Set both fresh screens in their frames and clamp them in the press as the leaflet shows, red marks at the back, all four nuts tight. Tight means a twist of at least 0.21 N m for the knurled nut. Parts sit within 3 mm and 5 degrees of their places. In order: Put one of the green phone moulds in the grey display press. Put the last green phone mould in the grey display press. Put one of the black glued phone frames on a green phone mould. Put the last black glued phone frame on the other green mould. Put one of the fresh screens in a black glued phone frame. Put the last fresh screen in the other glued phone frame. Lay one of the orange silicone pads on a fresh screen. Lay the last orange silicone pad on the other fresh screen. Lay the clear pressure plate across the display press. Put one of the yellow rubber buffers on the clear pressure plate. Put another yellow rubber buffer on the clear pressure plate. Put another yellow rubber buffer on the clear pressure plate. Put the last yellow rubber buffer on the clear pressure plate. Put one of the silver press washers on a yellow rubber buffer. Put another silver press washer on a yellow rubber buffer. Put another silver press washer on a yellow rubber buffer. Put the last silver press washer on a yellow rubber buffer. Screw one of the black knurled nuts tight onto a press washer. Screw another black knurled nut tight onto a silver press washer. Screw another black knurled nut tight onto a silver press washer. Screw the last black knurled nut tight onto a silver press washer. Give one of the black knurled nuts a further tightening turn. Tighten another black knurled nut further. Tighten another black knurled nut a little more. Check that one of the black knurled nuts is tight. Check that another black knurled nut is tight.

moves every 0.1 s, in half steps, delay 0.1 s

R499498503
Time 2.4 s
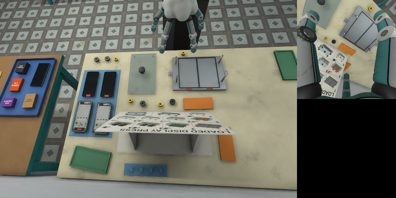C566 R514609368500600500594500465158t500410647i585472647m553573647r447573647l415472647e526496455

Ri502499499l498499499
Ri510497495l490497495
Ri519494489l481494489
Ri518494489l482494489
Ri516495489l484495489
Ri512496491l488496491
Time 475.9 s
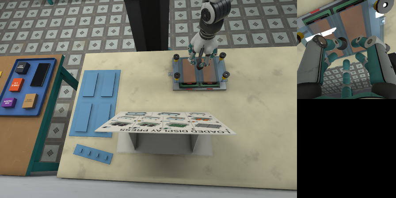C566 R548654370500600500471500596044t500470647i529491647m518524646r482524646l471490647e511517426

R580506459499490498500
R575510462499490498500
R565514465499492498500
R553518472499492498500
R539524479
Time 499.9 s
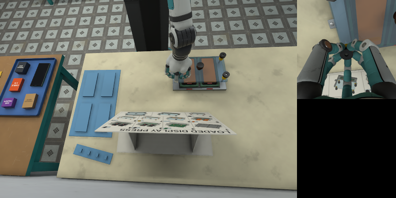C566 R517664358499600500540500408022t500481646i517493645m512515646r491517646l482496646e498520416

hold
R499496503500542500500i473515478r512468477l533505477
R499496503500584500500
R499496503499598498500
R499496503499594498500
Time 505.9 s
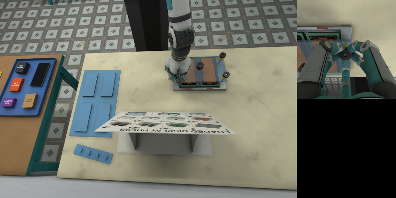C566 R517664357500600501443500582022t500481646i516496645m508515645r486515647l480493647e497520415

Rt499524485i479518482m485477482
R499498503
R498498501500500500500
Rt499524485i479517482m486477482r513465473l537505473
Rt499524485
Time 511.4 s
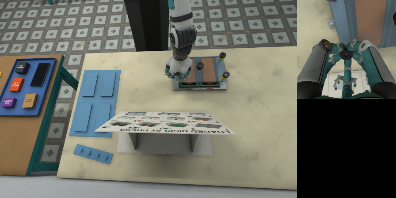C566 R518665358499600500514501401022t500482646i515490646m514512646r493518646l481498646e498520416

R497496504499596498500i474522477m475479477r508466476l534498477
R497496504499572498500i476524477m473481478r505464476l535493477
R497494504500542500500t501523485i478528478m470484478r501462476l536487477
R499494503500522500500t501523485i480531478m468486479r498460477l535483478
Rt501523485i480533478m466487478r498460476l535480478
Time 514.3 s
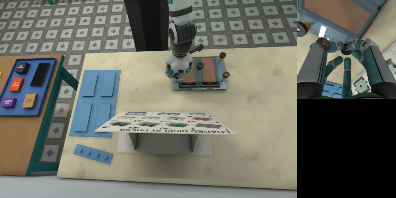C566 R517659358500600500459500409035t500474646i522491645m518514644r486523646l474502645e496517419

R498492501500408500500t500496500i507500501m500510502l497490501
R498498501500398500500i503500501
R499498503500396500500l500496500
R499498503500394500500
R499498503500394500500
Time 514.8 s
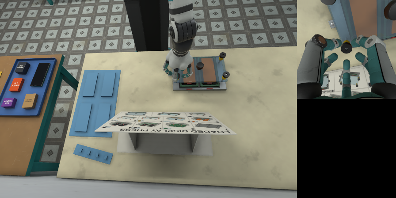C566 R518658358500600500558500419045t500470646i529490646m518524646r483525646l471491646e496516419

R498498501500396500500
R498498501500396500500
R496498502498394501500
R497498504498394501500
R499498503500394500500
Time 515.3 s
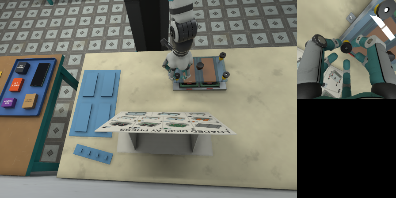C566 R517658358499600500600500495045t500470646i529490646m518524646r483525646l471491646e497516419

R498498501500394500500
R498498501500396500500
R496498502500396500500
R498498501500396500500
R499498503500394500500
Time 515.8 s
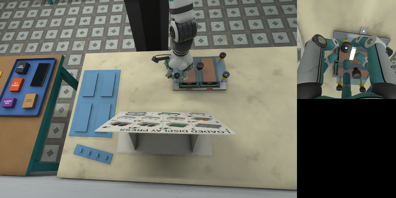C566 R517658358500600500559500581045t500470646i529490646m518524646r483525646l471491646e496516419

R499498503500394500500
R497498504499402498500
R496498502499440498500
R498496501500480500500
hold
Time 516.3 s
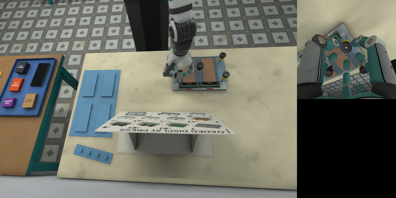C566 R517658358500600500496500600045t500470646i529490646m518524646r483525646l471491646e496516419

R499498503500500500500
hold
R499496503
R507488505500498500500
R520480512500494500500
R538478520500490500500
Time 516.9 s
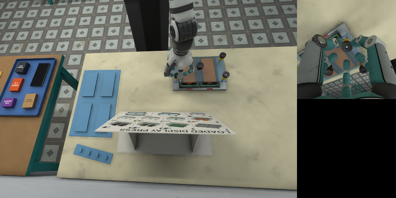C566 R519657358500600500494500600045t500470646i529490646m518524646r483525646l471491646e497515421

R556480529500486500500
R572484534500482500500
R582488540499480498500
R586492543499478498500
R586494543500478500500
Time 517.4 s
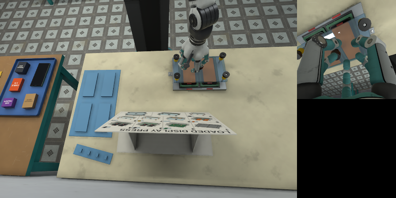C566 R538653367500600499479501598045t500470646i529490646m518524646r483525646l471491646e506513427

R588498542502478499500
R586502543502478499500
R582508540499480498500
R578512536499482498500
R567518532502484499500
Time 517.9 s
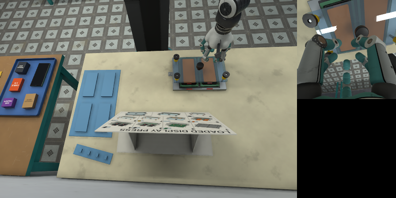C566 R564655379500600499458500591045t500470646i529490646m518524646r483525646l471491646e517517431

R556520529502486499500
R541526521499488498500
R526530515499492498500
R514526509
R502520504
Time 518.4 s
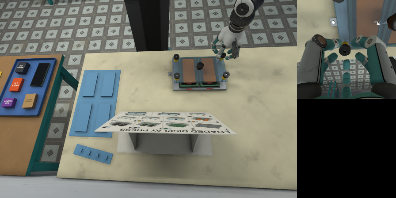C566 R574661384500600500450500587045t500470646i529490646m518524646r482525646l471491646e525523430

R496510502
hold
hold
R499498503
hold
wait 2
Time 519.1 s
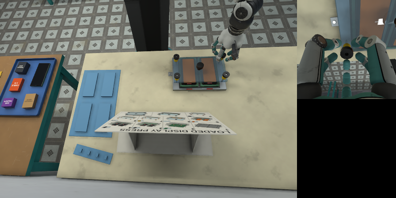C566 R574664384500600500450500587045t500470646i529490646m518524646r483525646l471491646e525523430

R498500501
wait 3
R496496502t500503500i497501500m498498500r501497500l503501500
R496496502500502500500t500506500i494502500m496495500r504494500l506502500
R496496502500520500500t500509500i491503500m494493500r506492500l509503500
R496498502500544500500t500511500i489504500m493491500r507491500l510503500
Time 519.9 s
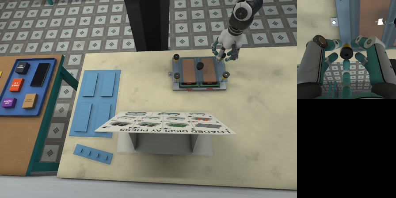C566 R574664384500600500452500588037t500474646i525491647m516521646r484522647l474492646e525523430

R496498502500570500500t500503500i497501499m498498499r502497499l503501499
R499498503500592500500t500508495i488504493m492490493r508489493l512504493
R499498503500600500500t500517489i478508485m486481485r513479484l523507485
R498498501500602500500t500522485i471511479m482476480r516473478l530508479
R498496501499604498500t500521487i473511480m483478481
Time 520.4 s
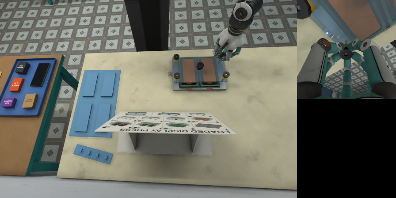C566 R574664384500600500526500597022t500480645i517492645m511515644r491517645l481495645e526524430

R498494501500604500500t500515492i481510487m488484488r509478486l522504487
R498494501500602500500t500513493i483510489m489486490r507479488l520502489
R498496501498602501500i483511489m488486490r506479488
R498496501500604500500t500516491i480512486m486484487r508476485l523503486
R496496502500604500500t500518489i477513483m484481484r509474482l526503483
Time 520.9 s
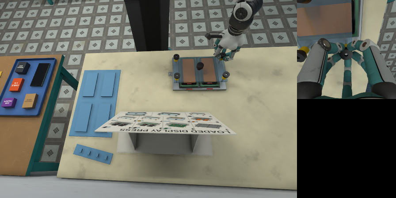C566 R574664384500600500594500533022t500480645i517492645m512514645r492517645l481496645e526524430

R496496502500604500500t500520487i474514480m483479482r511471479l529504480
R496496502500604500500i475515480r510471479l529503480
R496496502500604500500m482480482
R496496502500604500500r509470480
R496496502500604500500
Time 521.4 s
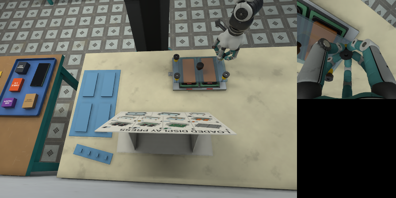C566 R574664384500600500581500441022t500481645i517492645m512514644r492517645l481496645e526524429

R496496502500604500500i476517481r508469480l529501481
R496496502500604500500
R496496502500600500500i476519480m481481482r506469479l530500480
R497496504500574500500
R497496504500542500500t500520487i477522480m479483482r504467479l531496480
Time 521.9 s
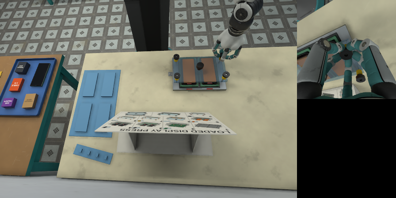C566 R574664384500600500502500400022t500481645i516489645m515511644r493518645l481499644e526524429

R499494503500520500500i477524479m475485482l530492481
Ri478526480m474486482l530489482
Ri478527479m473487482l530488481
Rm472487482l531487481
R499496503500510500500l531486481
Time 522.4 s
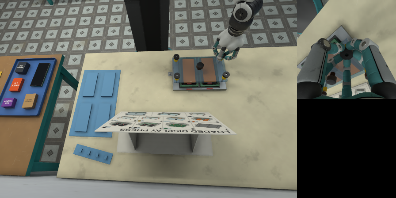C566 R574664384500600501491501400022t500481645i518493645m516511644r490515645l482500644e526524429

R499496503500534500500i475516480m472488482r508471480l532485480
R499496503500556500500t501520487m471489482l532484480
R499496503500554500500t501521487m470491482l532482480
R497496504500538500500t501522486m469493483
R497494506500522500500t501522486m469496484l534478479
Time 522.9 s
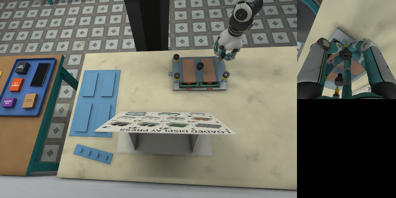C566 R574664383500600501460501408021t500480645i516493644m515507643r492516645l480504644e526524429

Rt501522486i479521480m468497484r506469479
R494494506
Rt501521487i480521481r505468479
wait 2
R494494506500534500500t501521486i480522481r505467478l535476479
R494494506500560500500t501521486i480523481
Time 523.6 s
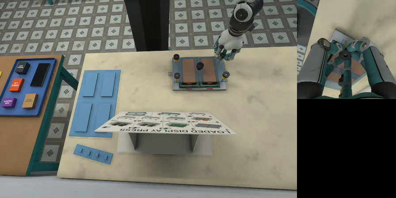C566 R575664383500600500455501411021t500481644i516493644m515507643r492517645l480506643e526524429

R494494506500554500500t501521487i481524481r504466478l535474479
R493496508500538500500t501521487i482518483r502466478
R498496510500522500500t501524486i480499487m489477482r498474487l533475480
Rt500526483i487487496m502478489r518492489l522486487
Rt500519489m508483496r519500494l515523486
